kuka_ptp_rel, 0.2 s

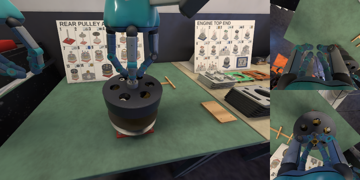R joints 99 34 -87 113 -82 75 -164, 339 -38 180, -1 1 -100, 15 99 0, 15, tips 0 -14 123, 14 0 123, 0 14 123, -15 0 123. L joints 126 51 -127 122 -65 46 63, 371 181 188, -1 -1 -100, 99 -13 0, 18, tips 0 15 123, 15 0 123, 0 -16 124, -15 0 123. Torso joints 463. Base. Head -9 38. Camera 162 -14 269, 78 -13 -62, -16 -99 0

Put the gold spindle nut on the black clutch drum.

R: PTP_REL {A1 -0.38, A2 -0.35, A3 -0.36, A4 -0.11, A5 -0.59, A6 -0.29, A7 0.19}
R: GRIP(0.2)
L: GRIP(17.9)
